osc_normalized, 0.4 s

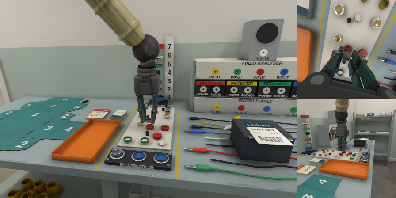R 559 -611 62, 0 -1 -100, -45 -89 1, 24. Base. Camera 5 -450 316, 91 -27 -31, -29 -96 -3

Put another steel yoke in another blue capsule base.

[-0.446, 0.258, -0.015, 0.000, 0.000, 0.000, 0.61, 0.000, 0.000, 0.000]
